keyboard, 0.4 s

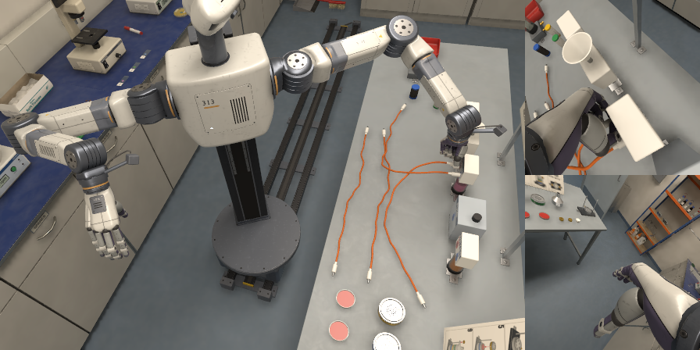R -439 812 474, 0 100 0, 20 0 -98, 96, tips 15 -12 123, 21 106 124, 4 106 125, -13 107 122, -28 104 102. L 542 1031 790, -5 90 -43, -35 -42 -84, 1, tips 18 -35 106, 19 -57 108, 6 -45 63, -10 -43 56, -22 -42 51. Base. Camera 1928, -8 78 61, 100 10 0

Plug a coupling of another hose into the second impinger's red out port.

L> d10 r1 s6 i1 q6 j3 x1 thumb 0 -4 -4 index 2 3 -4
